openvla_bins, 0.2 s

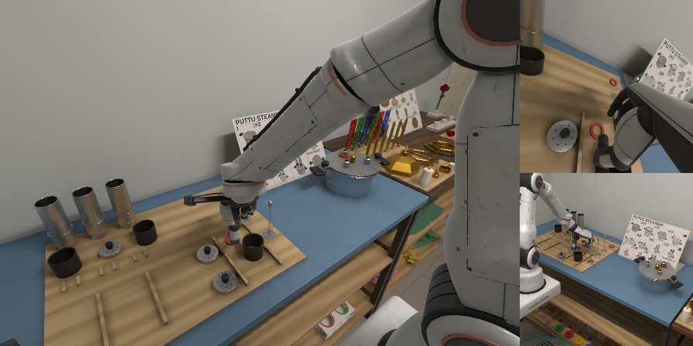R -82 167 744, -2 86 50, -18 -50 85, 28, tips 23 32 155, 24 101 156, 9 62 105, -14 58 94, -31 56 84. Base. Camera 571, 2 -86 -50

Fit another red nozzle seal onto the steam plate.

127 142 136 128 128 128 54 128 128 128 128 128 128 128 128 128 128 128 128 128 128 128 128 128 128
